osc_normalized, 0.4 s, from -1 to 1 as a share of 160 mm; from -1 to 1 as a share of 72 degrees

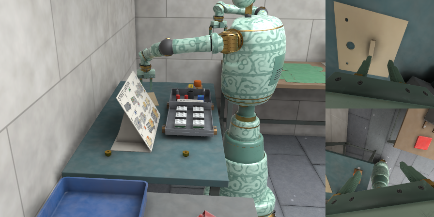R 419 -399 309, 1 0 -100, -50 -87 -1, 110. L 569 260 78, 0 0 -100, -72 -69 0, 46. Base. Camera -684 1854 792, 53 -75 -39, -82 -58 0

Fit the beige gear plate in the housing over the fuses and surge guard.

[0.002, 0.002, 0.000, 0.000, 0.000, 0.000, -1.00, 0.000, 0.000, 0.000, 0.000, 0.000, 0.000, 0.16, 0.160, 0.100, 0.001]
